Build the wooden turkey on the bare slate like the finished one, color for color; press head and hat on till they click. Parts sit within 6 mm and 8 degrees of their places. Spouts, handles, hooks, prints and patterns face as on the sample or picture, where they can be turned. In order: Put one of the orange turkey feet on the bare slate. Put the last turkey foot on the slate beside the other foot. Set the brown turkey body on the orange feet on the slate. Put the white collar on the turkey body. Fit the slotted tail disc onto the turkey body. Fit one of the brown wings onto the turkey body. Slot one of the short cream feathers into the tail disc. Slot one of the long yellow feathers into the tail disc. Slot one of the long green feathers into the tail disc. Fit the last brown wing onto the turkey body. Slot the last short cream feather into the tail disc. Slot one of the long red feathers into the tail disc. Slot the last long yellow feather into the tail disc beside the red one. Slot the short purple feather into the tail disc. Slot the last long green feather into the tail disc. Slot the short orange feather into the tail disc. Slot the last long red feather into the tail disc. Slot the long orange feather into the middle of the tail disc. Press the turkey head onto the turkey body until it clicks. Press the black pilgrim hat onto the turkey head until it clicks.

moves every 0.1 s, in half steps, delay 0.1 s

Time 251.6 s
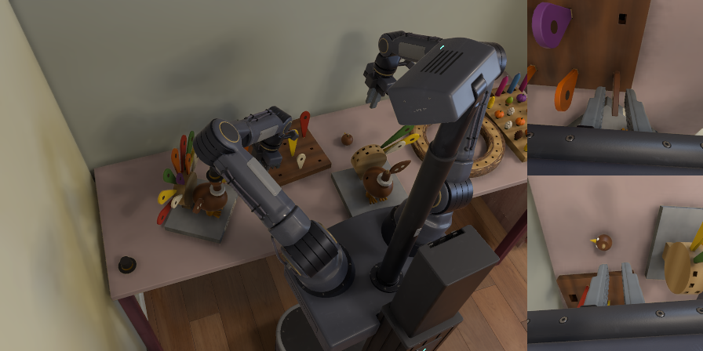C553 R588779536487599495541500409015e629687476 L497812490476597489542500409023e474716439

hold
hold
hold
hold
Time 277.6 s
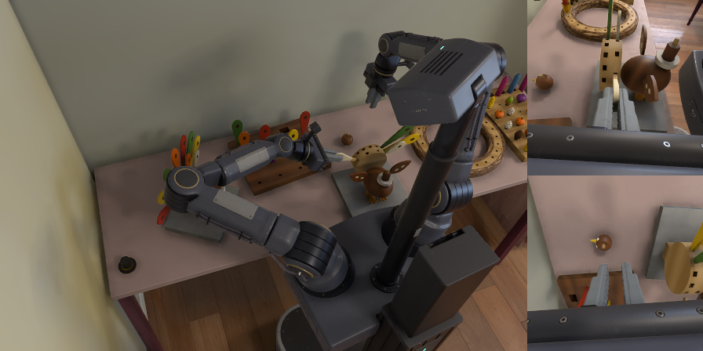C553 R588779536487599495541500409015e629687476 L560786487583550524528500404005e453740423

L503500499
L506500500499500502500
L510500501501500504500
L513502500501500504500
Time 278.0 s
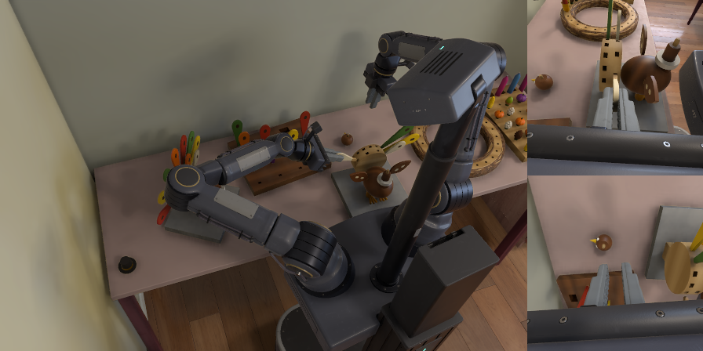C553 R588779536487599495541500409015e629687476 L561786487582551524528500404005e454739425

L511504500
L510504501
L510500501499500502500
L511498500
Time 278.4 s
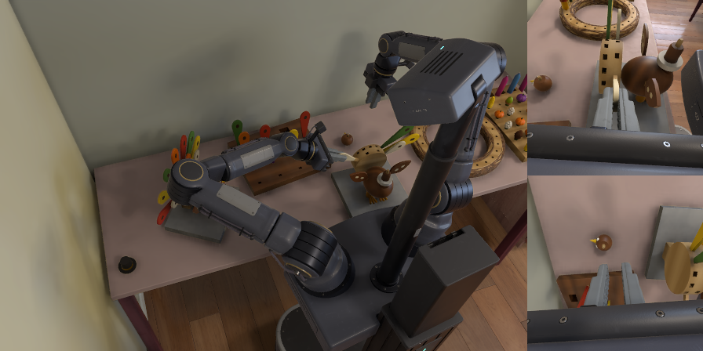C553 R588779536487599495541500409015e629687476 L563787488582552524528500404005e455737427

L510498501499498502500
L512498502
L512502502499500504500
L510506501
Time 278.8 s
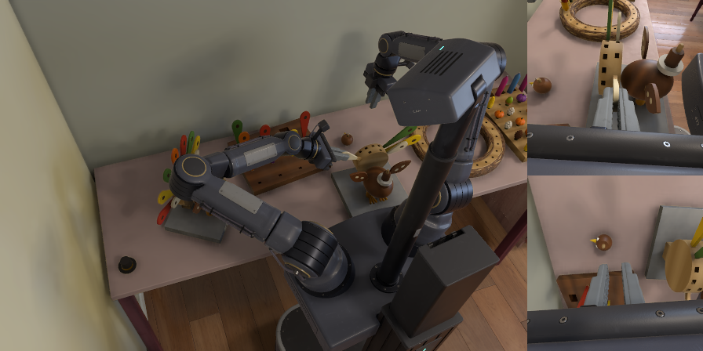C553 R588779536487599495541500409015e629687476 L565787488581553524528500404005e457734429

L513508500
L513512500
L515512501
L515514501
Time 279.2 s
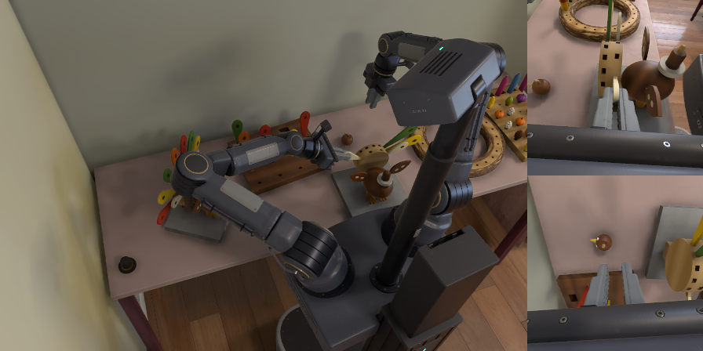C553 R588779536487599495541500409015e629687476 L567787489582553524528500404005e458735431

L515514501
L516514502
L515514501
hold
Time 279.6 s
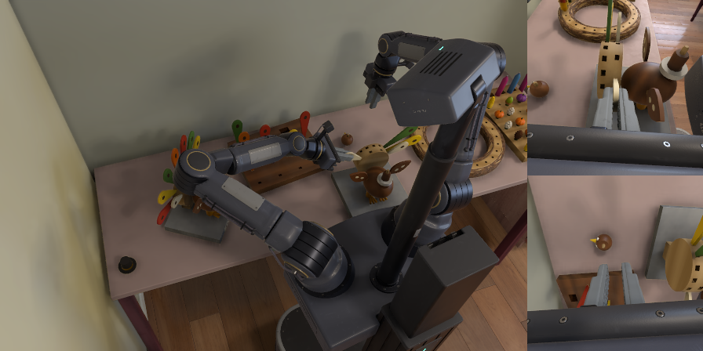C553 R588779536487599495541500409015e629687476 L568788489582553524528501404005e459735433

L501502498499500502500
hold
hold
hold
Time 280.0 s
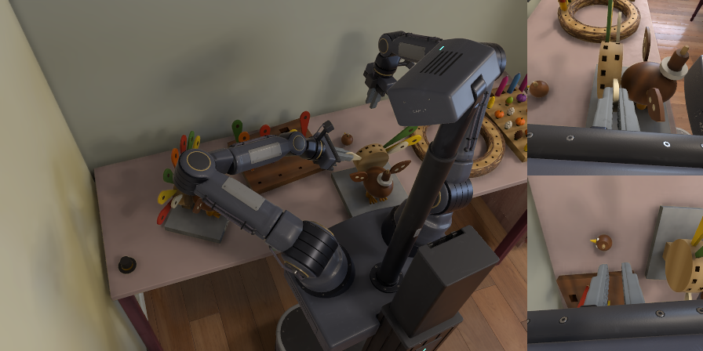C553 R588779536487599495541500409015e629687476 L568788489581553524528500404005e459735433

hold
hold
hold
hold
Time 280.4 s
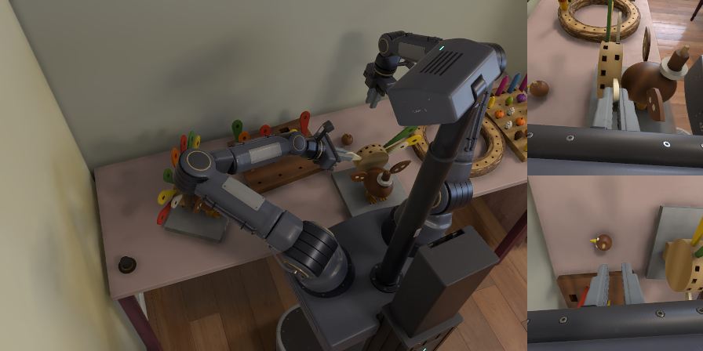C553 R588779536487599495541500409015e629687476 L568788489581553524528500404005e459734433

hold
hold
hold
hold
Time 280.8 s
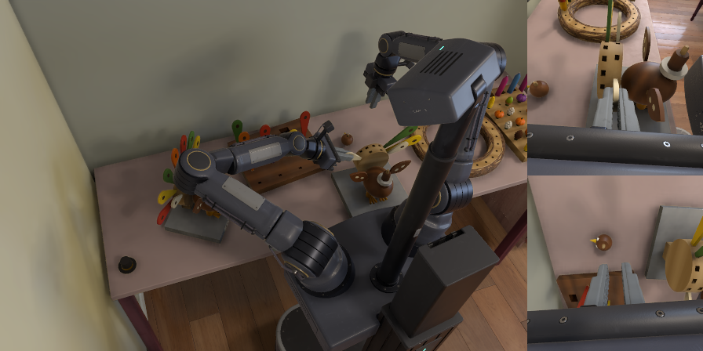C553 R588779536487599495541500409015e629687476 L568788489581553524528500404005e459734433

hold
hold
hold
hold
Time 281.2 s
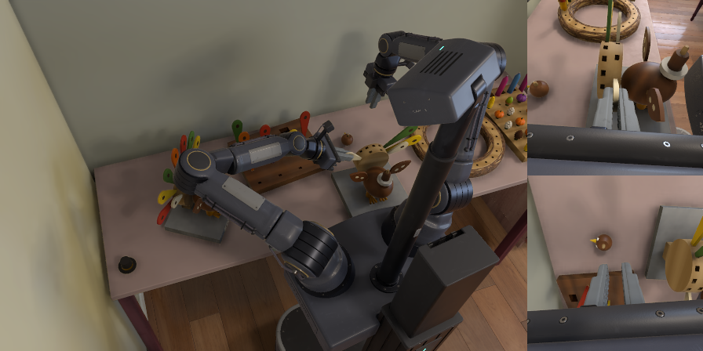C553 R588779536487599495541500409015e629687476 L568788489581553524528500404005e459734433

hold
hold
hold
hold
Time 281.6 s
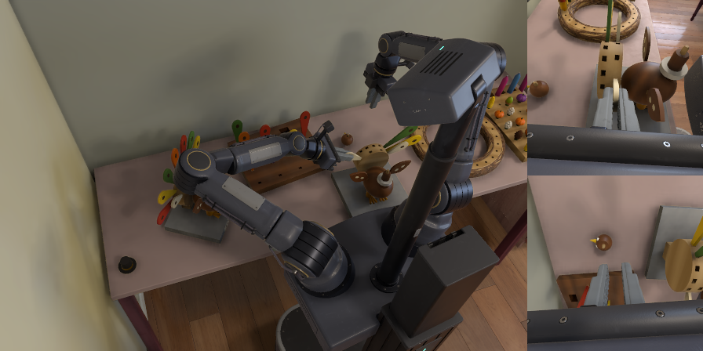C553 R588779536487599495541500409015e629687476 L568788489581553524528500404005e459734433

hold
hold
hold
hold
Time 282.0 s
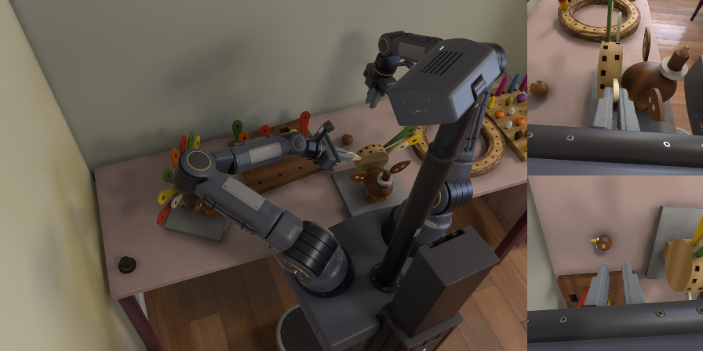C553 R588779536487599495541500409015e629687476 L568788489581553524528500404005e459734433

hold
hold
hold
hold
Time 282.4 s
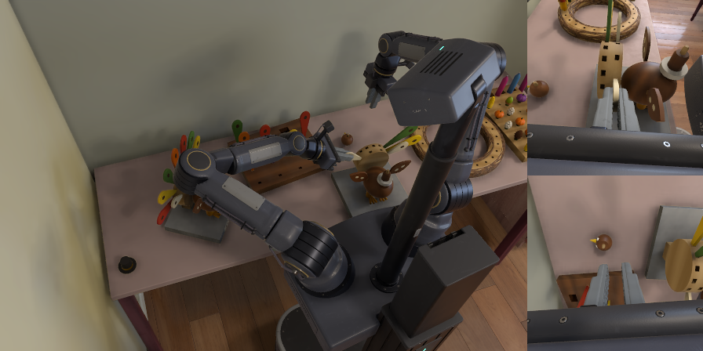C553 R588779536487599495541500409015e629687476 L568788489581553524528500404005e459734433

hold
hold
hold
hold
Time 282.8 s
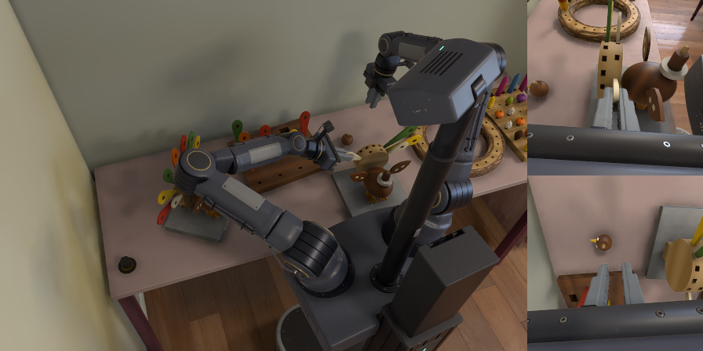C553 R588779536487599495541500409015e629687476 L568788489581553524528500404005e459734433

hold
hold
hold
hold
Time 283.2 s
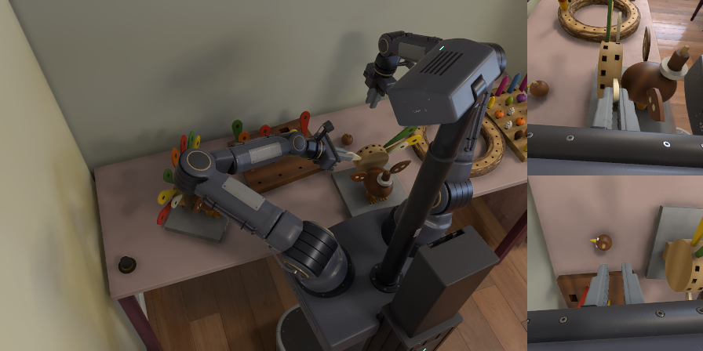C553 R588779536487599495541500409015e629687476 L568788489581553524528500404005e459734433

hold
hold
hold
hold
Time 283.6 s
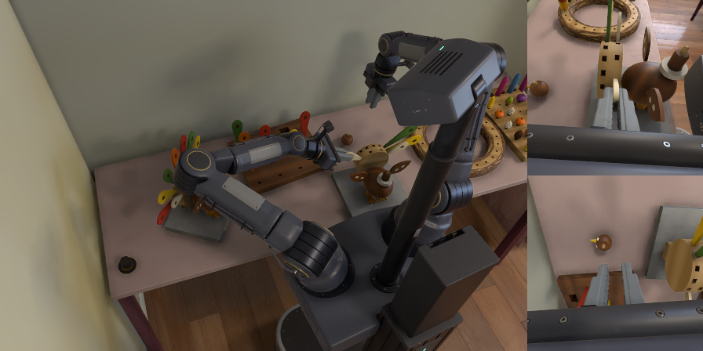C553 R588779536487599495541500409015e629687476 L568788489581553524528500404005e459734433

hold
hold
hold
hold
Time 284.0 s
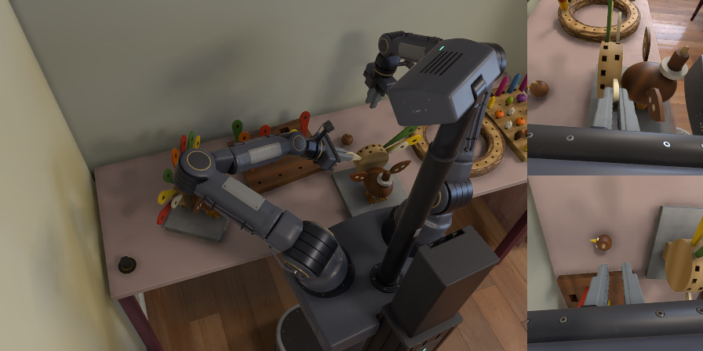C553 R588779536487599495541500409015e629687476 L568788489581553524528500404005e459734433

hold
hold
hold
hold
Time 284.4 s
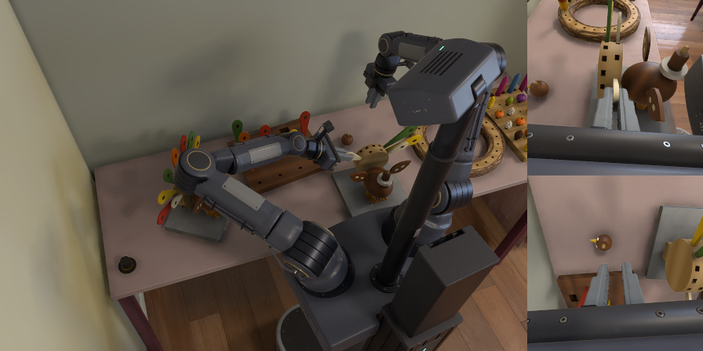C553 R588779536487599495541500409015e629687476 L568788489581553524528500404005e459734433

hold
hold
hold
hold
